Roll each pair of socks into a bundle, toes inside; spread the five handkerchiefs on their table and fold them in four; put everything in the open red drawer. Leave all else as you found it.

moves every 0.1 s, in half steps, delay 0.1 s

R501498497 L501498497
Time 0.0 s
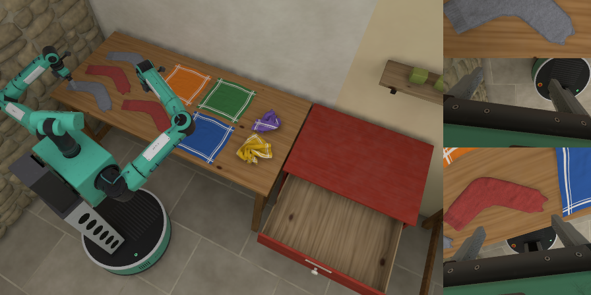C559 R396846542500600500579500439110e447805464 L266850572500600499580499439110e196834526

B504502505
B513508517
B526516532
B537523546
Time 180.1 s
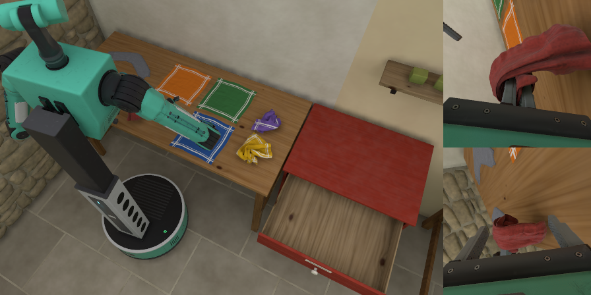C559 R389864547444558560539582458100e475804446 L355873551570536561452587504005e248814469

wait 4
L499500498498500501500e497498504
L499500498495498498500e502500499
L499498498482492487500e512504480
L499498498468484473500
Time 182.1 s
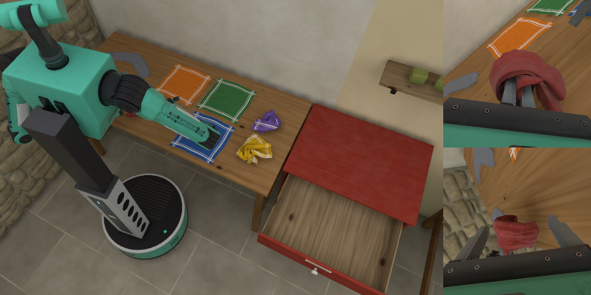C559 R389864547444558560539582458100e475803446 L355873551570538561531560426005e252814463

L501498497
hold
hold
hold
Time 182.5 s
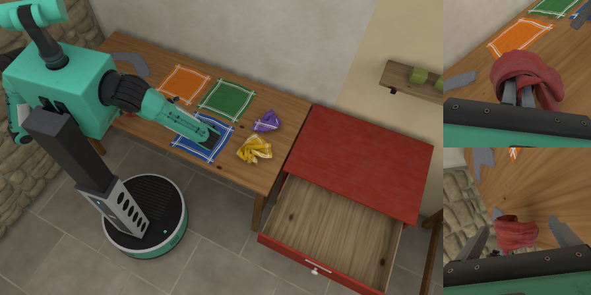C559 R389864547444558560539582458100e475803446 L355873551570538561534557425005e253814462

hold
hold
hold
hold
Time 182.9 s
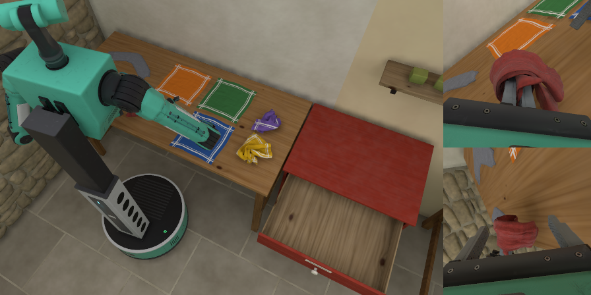C559 R389864547444558560539582458100e475803446 L355873551570538561534557425005e253814462

hold
hold
hold
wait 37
R478508496497502513500
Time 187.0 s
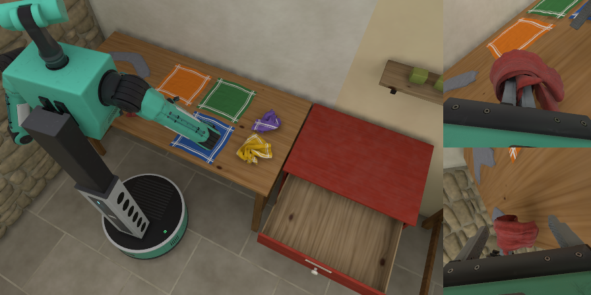C559 R389864547444558560539582458100e475803446 L355873551570538561534557425005e253814462

R455518496498504526497
R449520497498506530500
R452520498495506530500
R453518500495506530500
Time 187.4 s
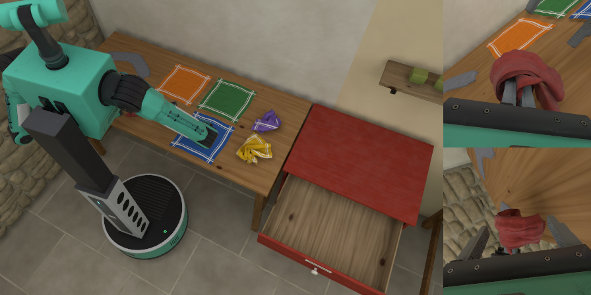C559 R380868547437548560523586455097e472805449 L355873551570538561534557425005e253814462

R455516505495506530500
R457514508496506531500
R463512512497504529497
R464514514497502517500
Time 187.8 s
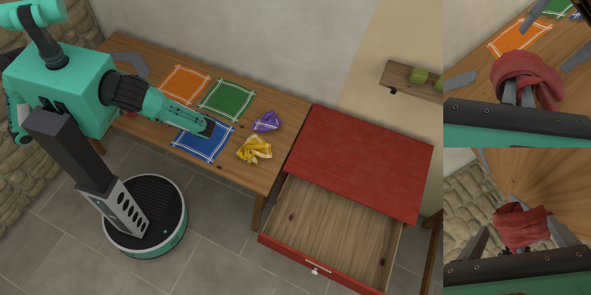C559 R370872548430535562500587451097e470805461 L355873551570538561534557425005e253814462

R465514516
R465514516
R468512521
R470512524
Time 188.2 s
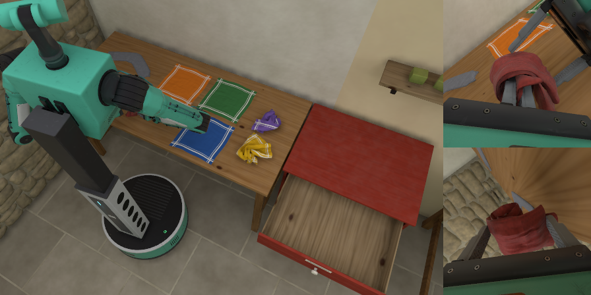C559 R364875552428532562495587451094e464807469 L355873551570538561534557425005e253814462

R471510526
R474510529
R476508528
R486504516
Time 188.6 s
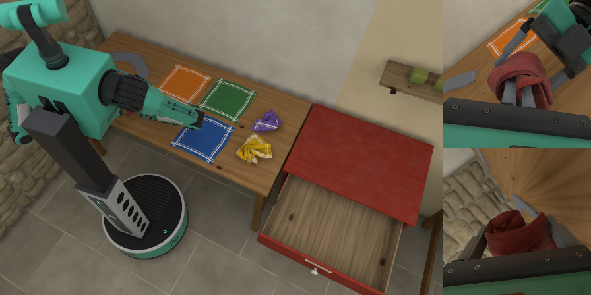C559 R358878558428532562496587451094e457809475 L355873551570538561534557425005e253814462

hold
hold
hold
R499498498
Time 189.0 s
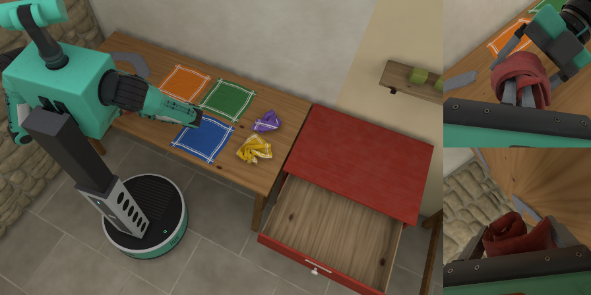C559 R356879560428532562496587450094e455809478 L355873551570538561534557425005e253814462

hold
hold
hold
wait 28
R496500502500500500496
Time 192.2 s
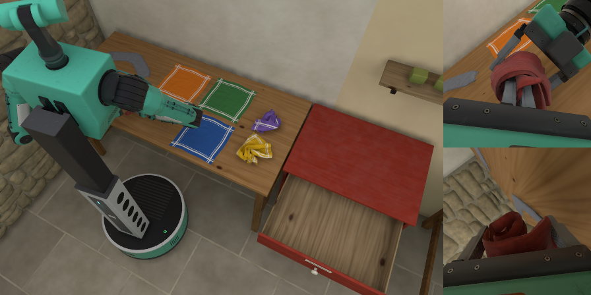C559 R356879561428532562496587450094e455809478 L355873551570538561534557425005e253814462

R491502505
R490502507
R494502505502500499496
hold
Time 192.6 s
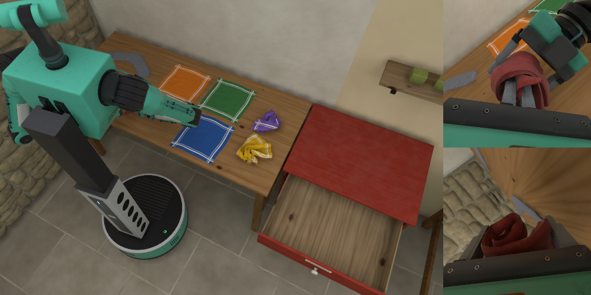C559 R354879562429532562496587451086e453809479 L355873551570538561534557425005e253814462

R498498496500500500496
hold
R501498497500500500496
hold
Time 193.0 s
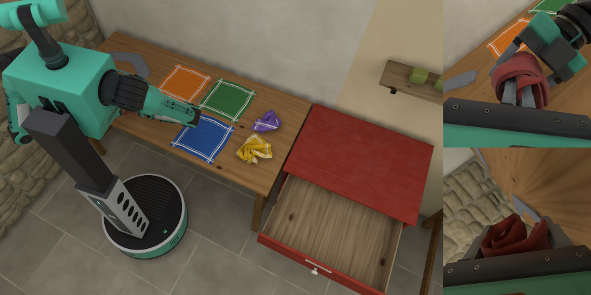C559 R354879562429532562496587451082e453809479 L355873551570538561534557425005e253814462

R499498498500500500496
hold
R499498498500500500496
hold
